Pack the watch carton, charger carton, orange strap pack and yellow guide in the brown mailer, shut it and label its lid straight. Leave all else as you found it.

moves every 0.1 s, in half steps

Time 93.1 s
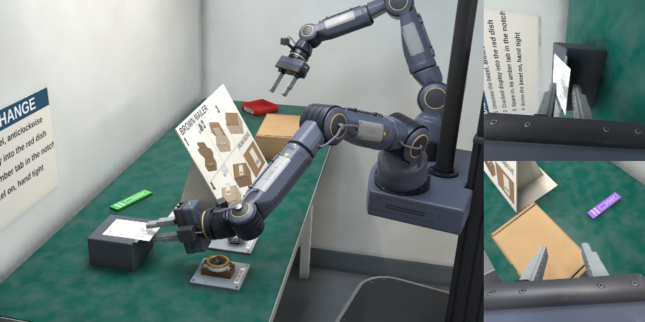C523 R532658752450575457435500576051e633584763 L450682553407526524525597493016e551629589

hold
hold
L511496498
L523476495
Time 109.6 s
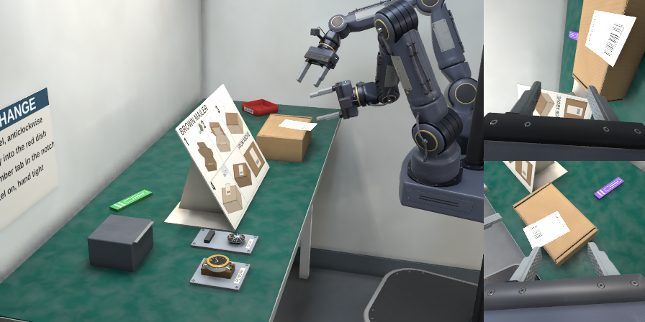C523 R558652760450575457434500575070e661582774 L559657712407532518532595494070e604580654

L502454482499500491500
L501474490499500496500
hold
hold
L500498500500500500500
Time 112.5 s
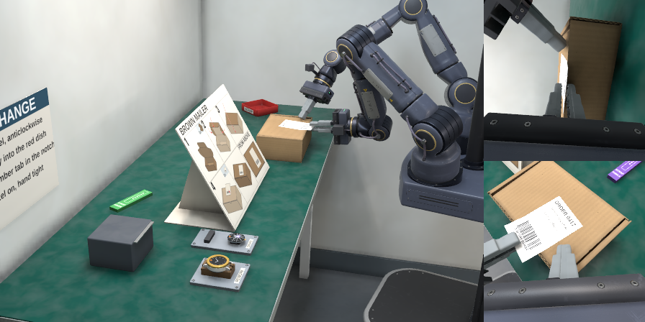C523 R553680749449575459438500579000e647590775 L560681731409512539511599495001e586603690

hold
hold
R503500499
R503504499
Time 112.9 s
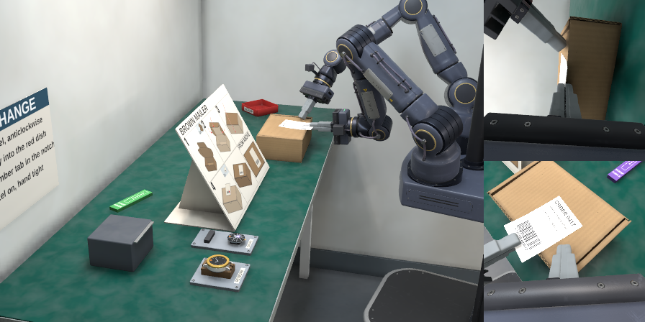C523 R553680749448575459438500579000e647590775 L560681731409512539511599495000e586603690

L500496500499500497500
L496490501495500490500
L493484502493500483500
L492482504491500478500
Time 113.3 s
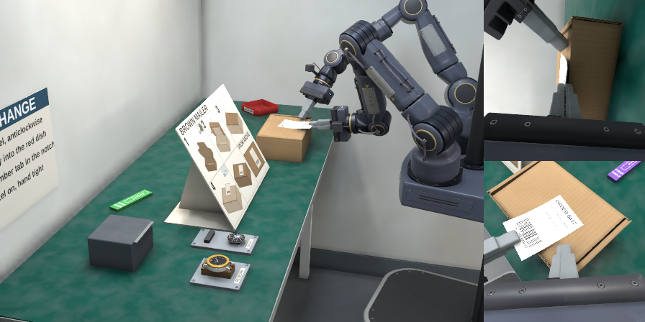C523 R553680749448575459438500579000e647590776 L559679731410520538518598492000e587598684

L492482504488500474500
L492482504487500472500
L495484502490500475500
hold
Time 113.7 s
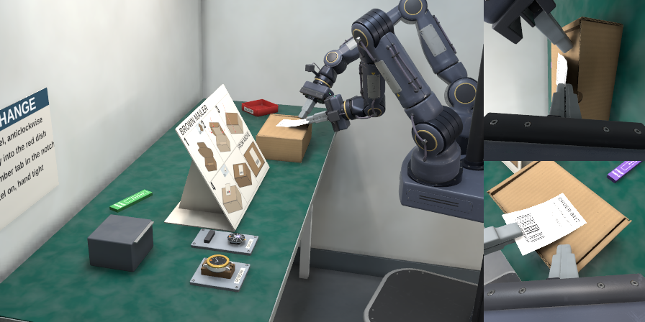C523 R553680749448575459438500579000e647590776 L557676732415539536536592484000e593588670

hold
hold
hold
L495482502499500497500
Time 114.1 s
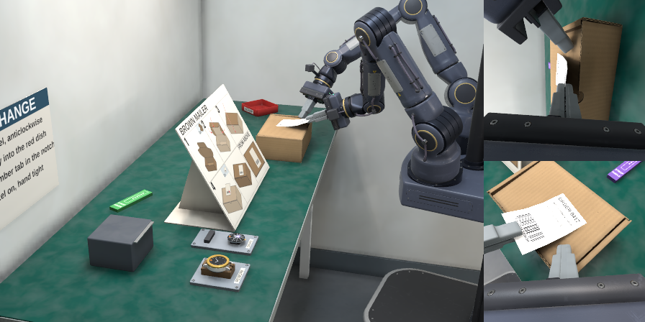C523 R553680749448575459438500579000e647590776 L557675732416541536537591484000e594587669

L488462504498500495500
L483448505501496498500
R504500501 L483442507502492505500
R506486519 L482442508505488515500
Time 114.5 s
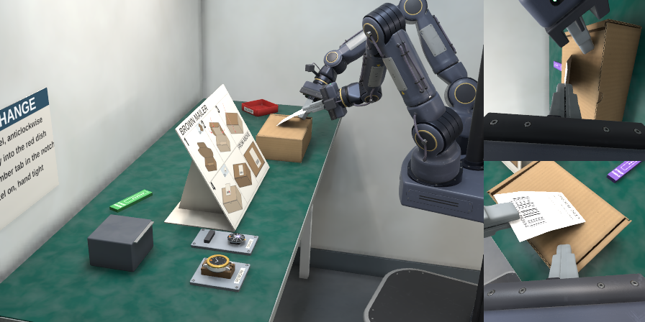C523 R553680749448575459438500579000e647590776 L553666733415541533538591485000e599583663

R508466537 L485446507508486520500
R486442533 L488470504508486526500
R459432515 L490494503508486531500
R434432495 L493518502509488529500
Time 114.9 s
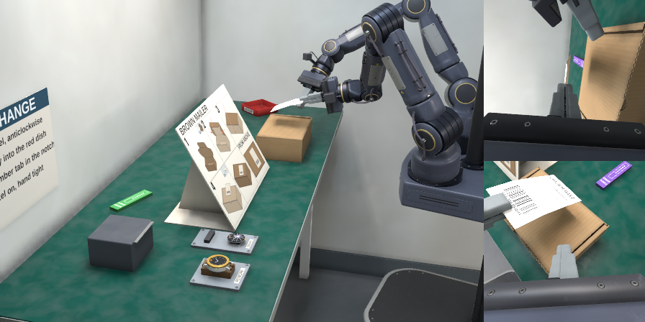C523 R550670756448575459438500579000e649588774 L550660735406524526523597493000e598585670

R425436484 L497530501508494524500
R433444480 L500524500505498515500
R451458482
R476476491 L503498499
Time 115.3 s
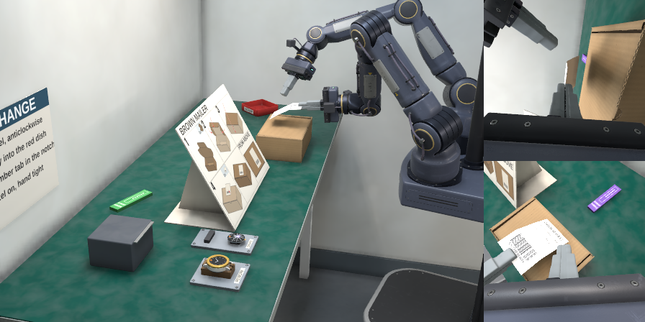C523 R536659752449576459438501579000e641591768 L550664735404512524512599497000e594591681

hold
hold
hold
R501498498
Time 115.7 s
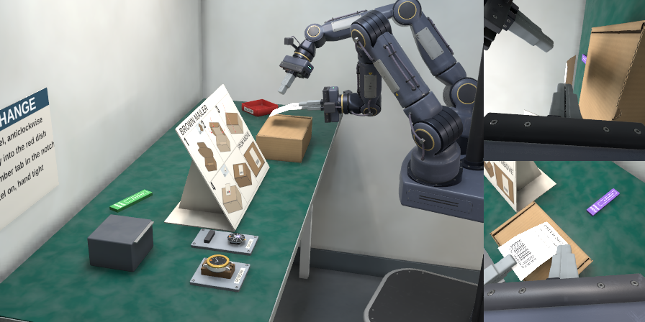C523 R535658752449575459438500579000e640591768 L550664735404512524512599497000e594591681

hold
R499508491 L503506499
R492526480 L503522499
R485540469 L502534501
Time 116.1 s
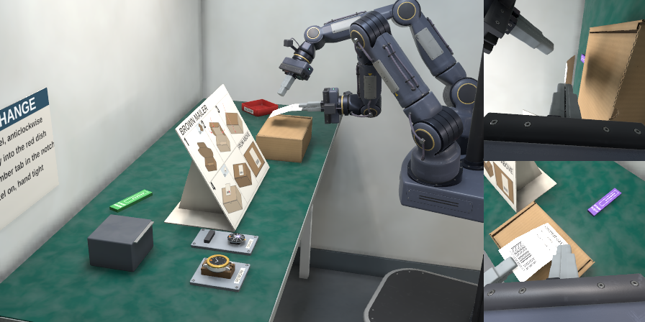C523 R534660750449575459438500579000e639592768 L550666735404513524512599497000e593592682

R481546464 L502538501e477534528
R482546462 L503538499
R482548462 L503536499
R484546467 L503526499
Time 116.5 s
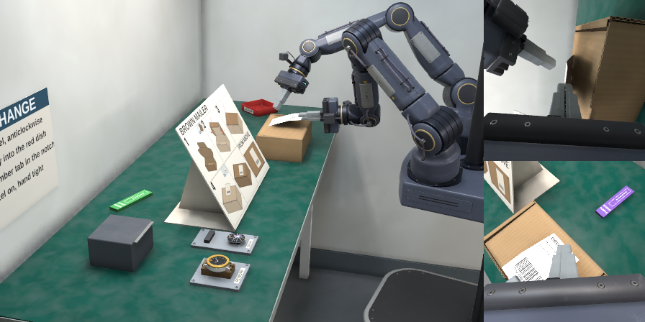C523 R530671743449575459438500579000e633596765 L550674735404512524512599497000e589599688

R488542474 L503512499
R493534485
R499528491e488516509
R503520499
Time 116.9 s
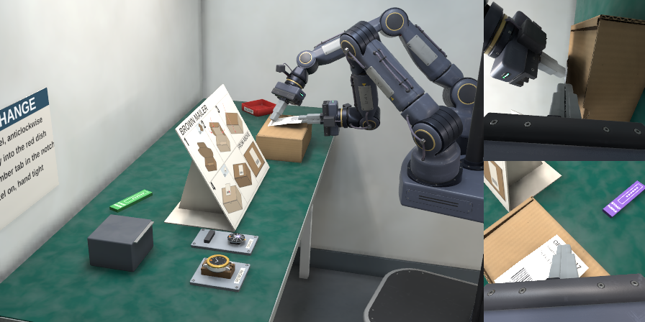C523 R528679739449575459438500579000e629600764 L550676735404512524512599497000e588600689

hold
hold
R502504501
hold
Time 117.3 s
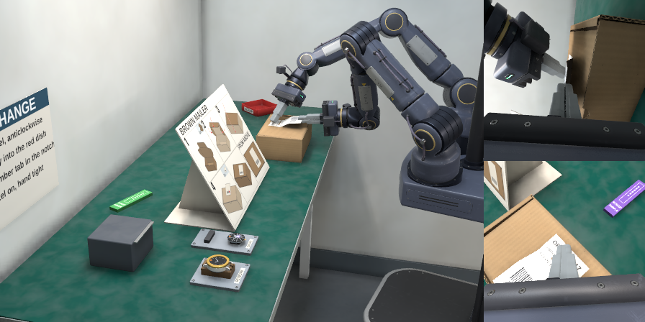C523 R528679739448575459438500579000e629600765 L550676735404513524512599497000e588600689

L503498499499500502513
hold
hold
hold
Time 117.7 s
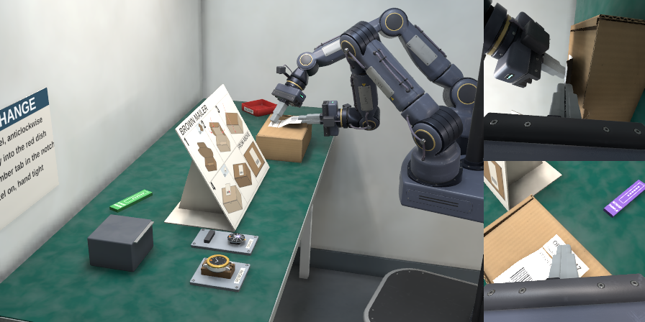C523 R528679739448575459438500579000e629600765 L550676735404512524512599497000e588600689

hold
hold
hold
hold
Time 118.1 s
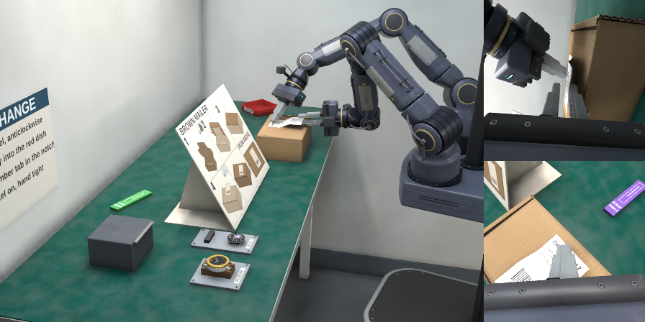C523 R528679739448575459438500579000e629600765 L550676735404512524512599497013e588600689

L507498498
L517498495
L526498492
L535498491
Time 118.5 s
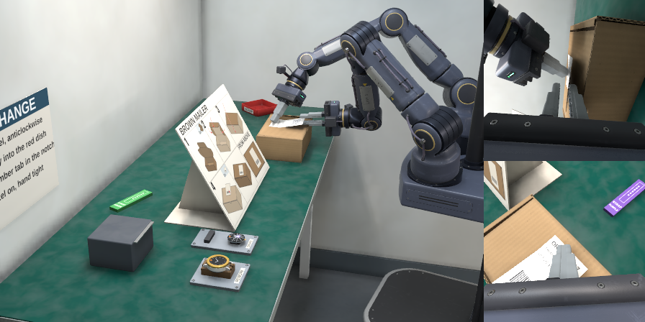C523 R528679739449575459438501579000e629600765 L552676735404512524511599497013e589600690

R500504500502500501500 L540502483
L541510470
L528524457
L502536448
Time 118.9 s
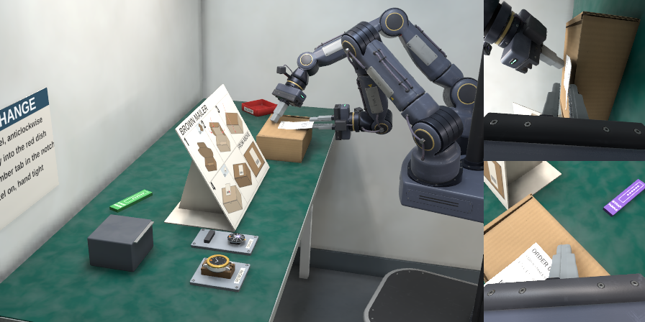C523 R529680739448575459438500579000e629600765 L559678729404512524511599497013e589602693

L487536448
L482524468
L486512485
hold
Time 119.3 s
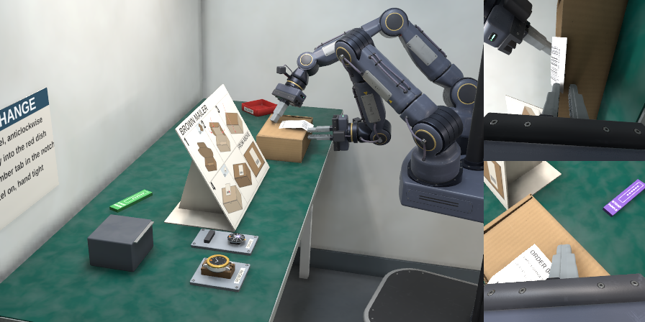C523 R528680739448575459438500579000e629600765 L557684722404512524511599497013e585606693

hold
hold
hold
hold
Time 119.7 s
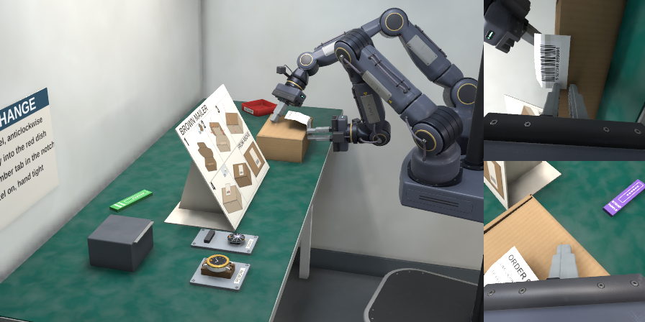C523 R528680739448575459438500579000e629600765 L556684721404512524511599497013e585606693

hold
L500500500
L499500502
hold
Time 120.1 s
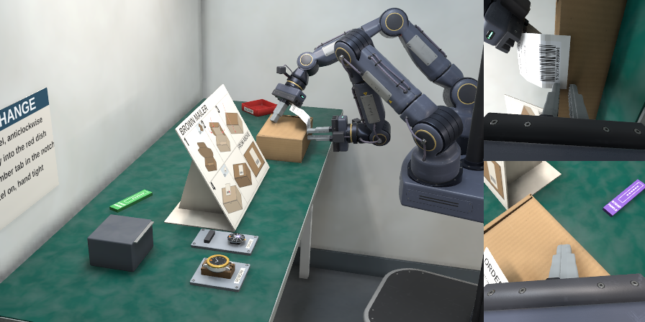C523 R528680739448575459438500579000e629600765 L556684722404512524511599497013e585606693

hold
L500498500
hold
L498498499
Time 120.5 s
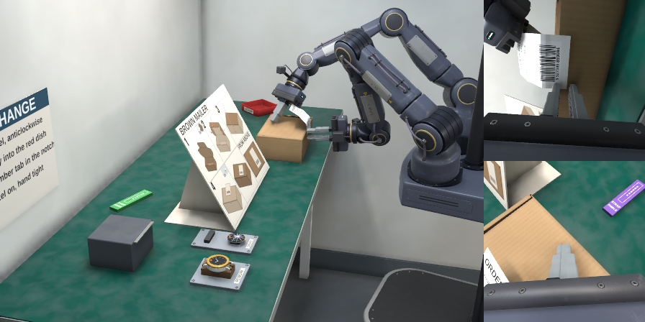C523 R528680739448575460438500579000e629600765 L556684722404512524511599497013e585606693

L496500501
hold
R504502499
R507494515
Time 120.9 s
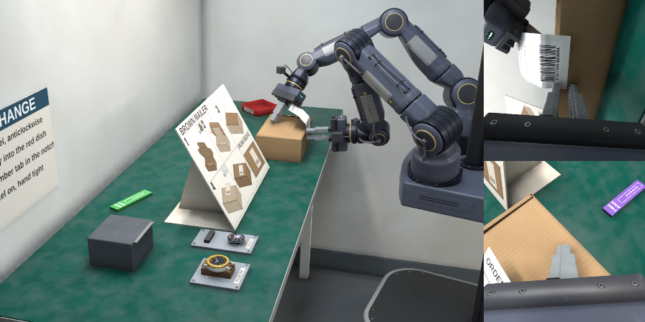C523 R528680739448575460438500579000e629600765 L556684722404512524511599497013e585606693

R509486533
R510476548
R513472547
R522476540492492504500
